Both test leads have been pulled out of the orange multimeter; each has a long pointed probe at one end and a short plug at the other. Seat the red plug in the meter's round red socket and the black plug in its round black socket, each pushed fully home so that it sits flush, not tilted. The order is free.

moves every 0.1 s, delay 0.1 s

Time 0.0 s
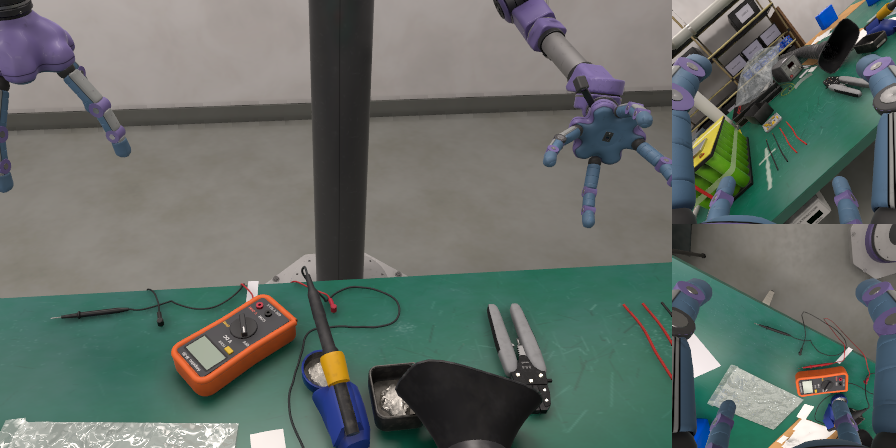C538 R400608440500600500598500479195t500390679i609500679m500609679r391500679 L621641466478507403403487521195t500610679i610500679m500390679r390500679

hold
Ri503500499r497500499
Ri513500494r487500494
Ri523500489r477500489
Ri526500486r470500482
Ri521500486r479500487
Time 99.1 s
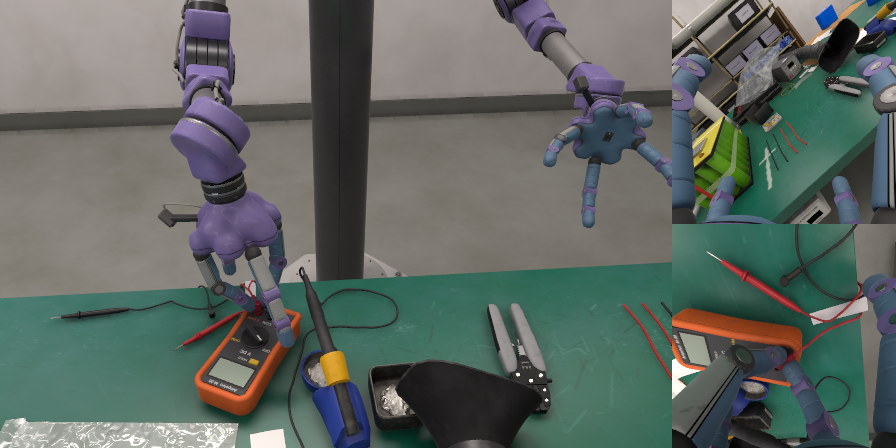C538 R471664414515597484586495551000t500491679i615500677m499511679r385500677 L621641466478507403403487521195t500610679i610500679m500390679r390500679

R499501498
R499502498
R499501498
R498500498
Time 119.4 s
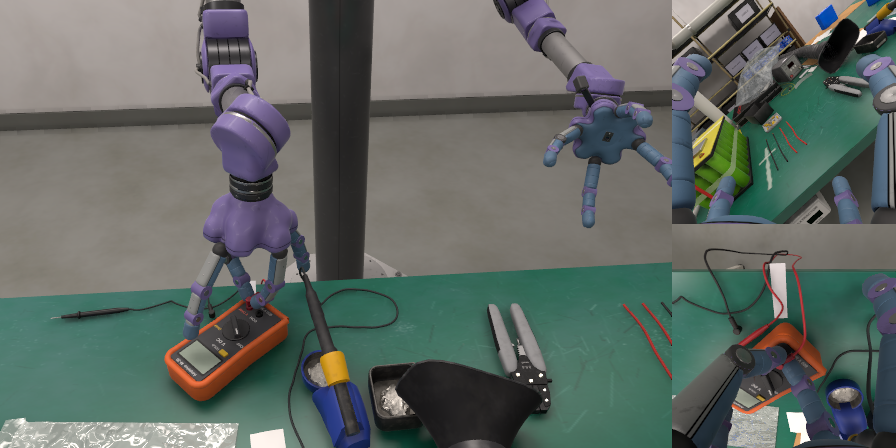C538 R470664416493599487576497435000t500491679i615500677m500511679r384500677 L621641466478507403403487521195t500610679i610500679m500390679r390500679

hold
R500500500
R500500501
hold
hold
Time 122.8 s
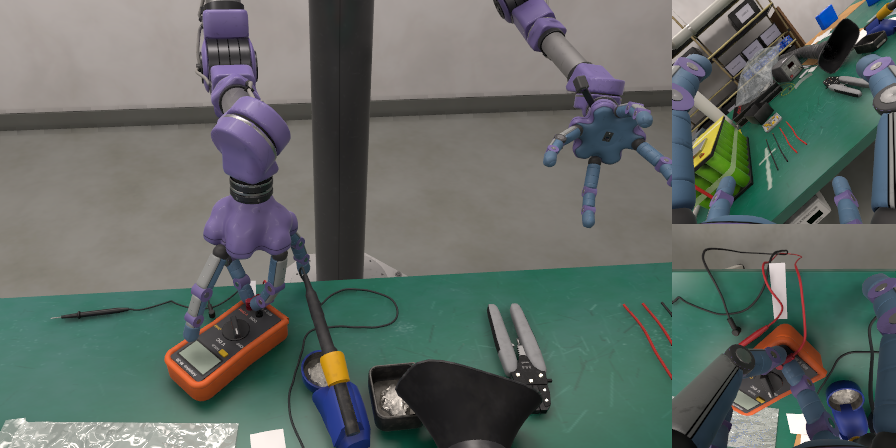C538 R469665416493599487576496435001t500490679i615500677m499510679r384500677 L621641466478507403403487521195t500610679i610500679m500390679r390500679

R500500500t500499500m500501500
Rt500497500m500503500
Rt500495499m500504499
Rt500493499i514500493m500506499r486500493
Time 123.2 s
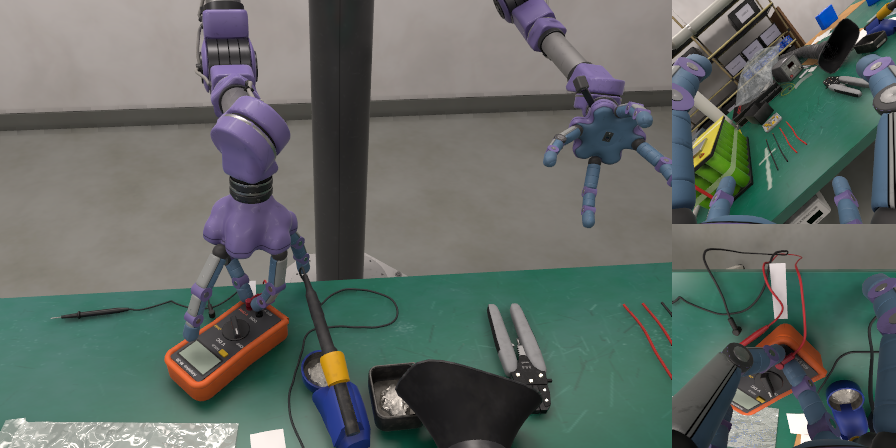C538 R469665416493599487576497435007t500487679i615500677m499514679r384500677 L621641466478507403403487521195t500610679i610500679m500390679r390500679

Rt500495500i521500489r483500491
R500500500t500498500i517500490m501503500r483500490
R500499500i516500489m501501501r484500489
R500492500i511500491r487500490
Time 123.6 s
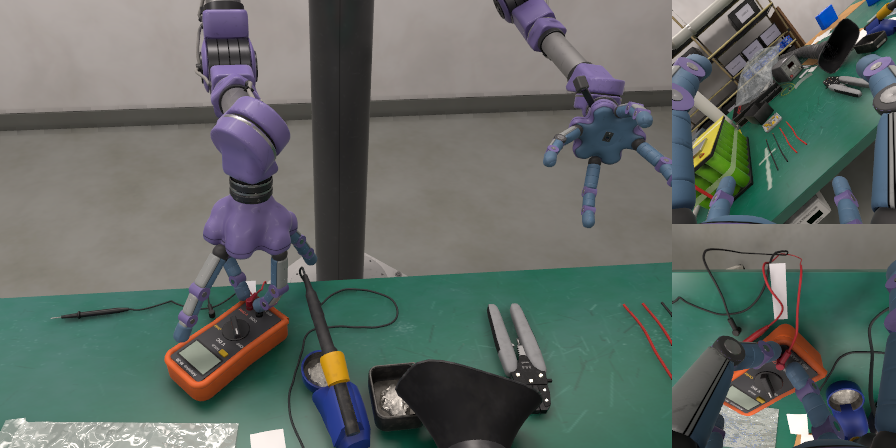C538 R469665416493599487576497435016t500482679i637500665m500517678r364500666 L621641466478507403403487521195t500610679i610500679m500390679r390500679

R500485500t500505500i509500493m500497501r490500492
R499488499500500501500m500495500
R499495498t500505500m500494500
R499499498500501502500t500505500m500494500
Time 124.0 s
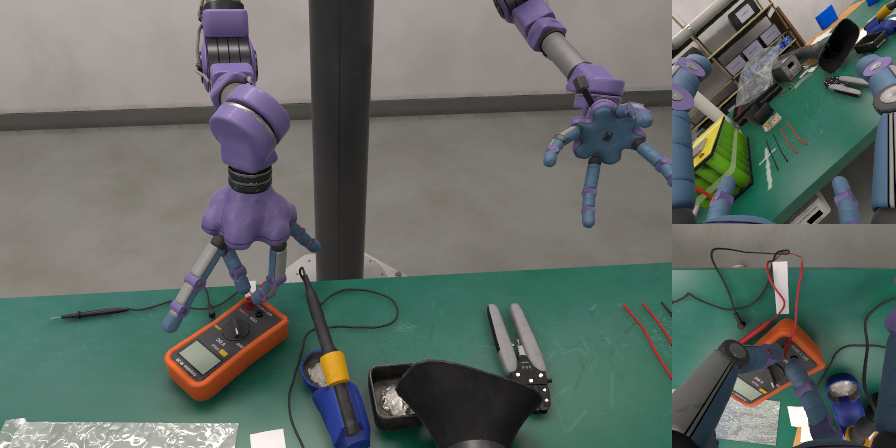C538 R469661416493599487576497435009t500486679i644500660m500515679r354500658 L621641466478507403403487521195t500610679i610500679m500390679r390500679

R499499498500501503500t500505500m500494500
R499500499t500505500m500494499
R499500499500500502500t500502499m500496498
R499501499t500505497i499500500m500491495r503500503
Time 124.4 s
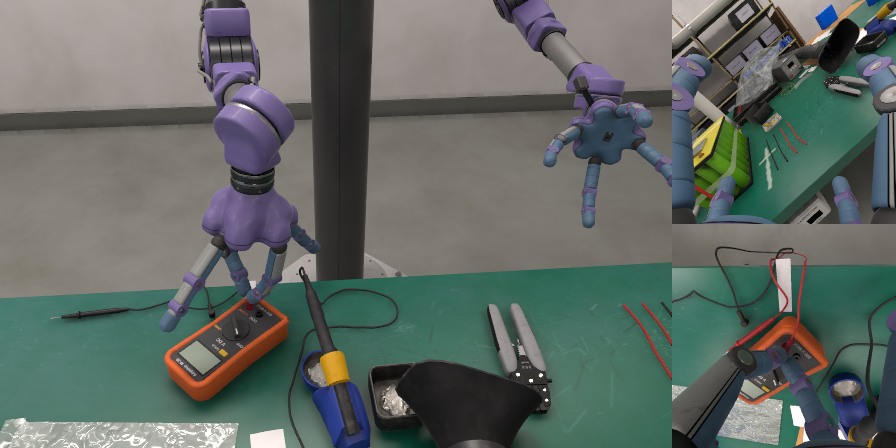C538 R469661415490599487575499434000t500492679i644500659m500509680r354500658 L621641466478507403403487521195t500610679i610500679m500390679r390500679

R500503500i495500504m500492496r507500506
R500507501t500504498i495500504m500494497r507500506
R500509502r505500504
R500510503r504500503
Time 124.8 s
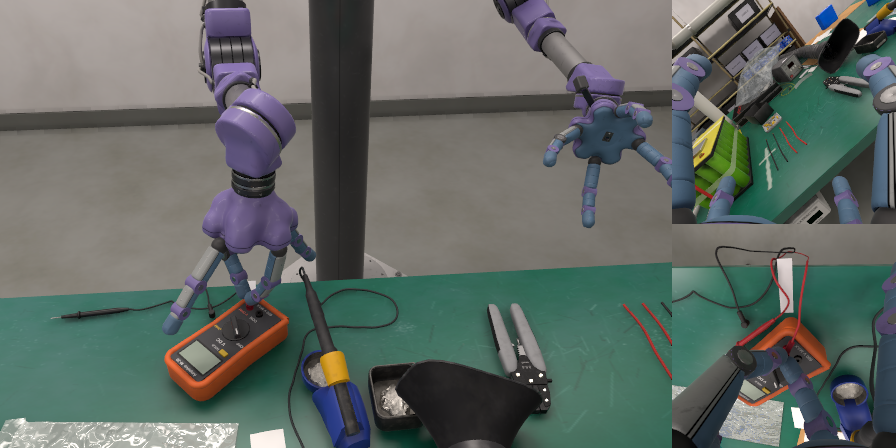C538 R469662415489598487575500434000t500492679i635500666m499507678r361500663 L621641466478507403403487521195t500610679i610500679m500390679r390500679

R499513503t500505498m501494497
R498515504t500509495i502500499m501489494r505500503
R498517505t500510494i499500501m501487492r508500505
R498517505i497500502r508500505
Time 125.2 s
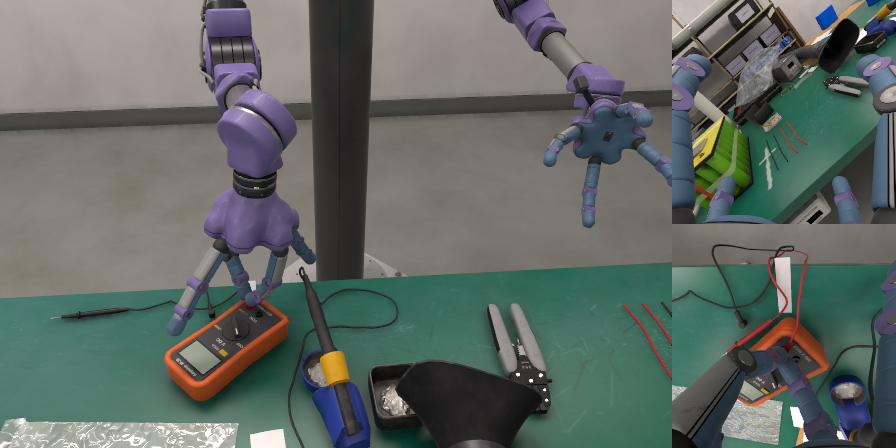C538 R469662415489598485575498434000t500492679i635500667m498506678r367500668 L621641466478507403403487521195t500610679i610500679m500390679r390500679

R497517505i495500503m502487493r508500505
R497517505i496500503r508500505
Ri495500503r509500505
R498516504i495500503r508500504
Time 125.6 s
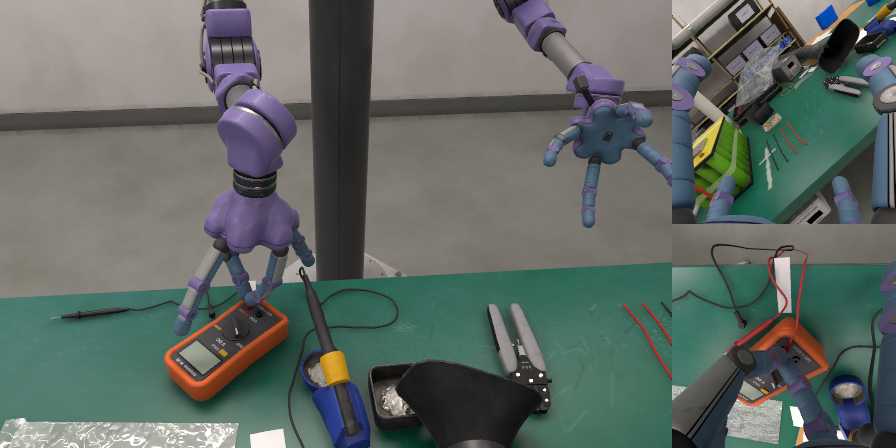C538 R469662415489598485575498434000t500492679i630500670m498506677r377500674 L621641466478507403403487521195t500610679i610500679m500390679r390500679

R498508502i497500501
R499499500i497500502r505500502
R500493500i495500502
R500487500i495500503r502500501
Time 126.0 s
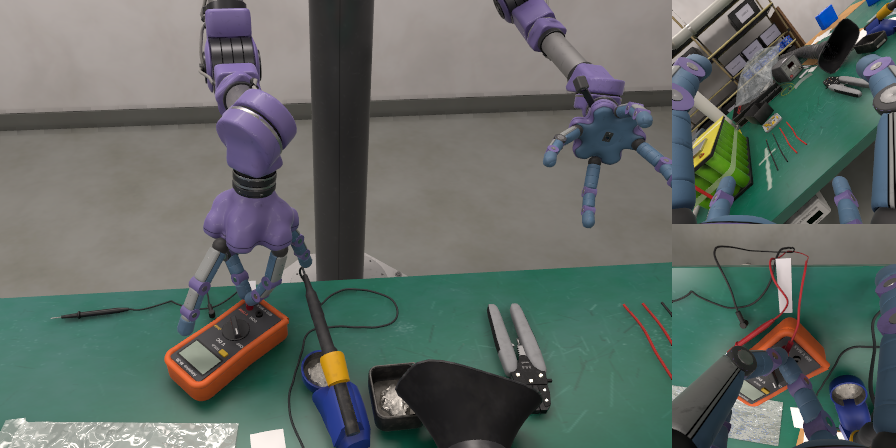C538 R469661415489598487575500434000t500492679i624500674m499507678r384500677 L621641466478507403403487521195t500610679i610500679m500390679r390500679

R497488502499496500500t500504497i503500498m501493495r493500496
R494494504498491500500t500495499i515500490m501505498r480500489
R491499506498487501500t500488500i516500489m501513500r479500488
R489499505497484501500t500489501i516500489m500514502r484500489
